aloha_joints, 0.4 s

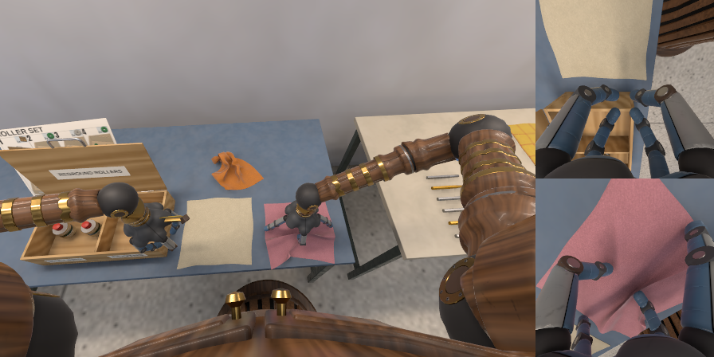R joints 42 74 -137 120 47 -62 -82, 412 -150 15, 1 0 -100, -100 1 -1, 60, tips 0 -42 176, 129 0 170, 0 38 175, -130 0 170. L joints 78 86 -131 141 -126 69 -64, 359 321 158, 0 -1 -100, -71 -71 1, 33, tips 0 27 179, 27 0 179, 0 -26 178, -27 0 179. Torso joints 494. Base. Camera 102 -3 923, 52 -4 -86, -7 -100 0
[1.357, 1.498, -2.287, 2.456, -2.203, 1.198, -1.109, 0.17, 0.000, 0.027, 0.179, 0.027, 0.000, 0.179, 0.000, -0.026, 0.178, -0.027, 0.000, 0.179, 0.727, 1.295, -2.399, 2.092, 0.817, -1.076, -1.438, 0.31, 0.000, -0.042, 0.176, 0.129, 0.000, 0.170, 0.000, 0.038, 0.175, -0.130, 0.000, 0.170, 0.494, 0.000, 0.000, 0.000]

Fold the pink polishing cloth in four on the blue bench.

[1.356, 1.499, -2.284, 2.456, -2.200, 1.198, -1.109, 0.17, 0.000, 0.026, 0.179, 0.027, 0.000, 0.179, 0.000, -0.027, 0.178, -0.027, 0.000, 0.179, 0.724, 1.291, -2.403, 2.077, 0.830, -1.065, -1.452, 0.52, 0.000, -0.061, 0.179, 0.145, 0.000, 0.158, 0.000, 0.063, 0.179, -0.142, 0.000, 0.161, 0.494, 0.000, 0.000, 0.000]
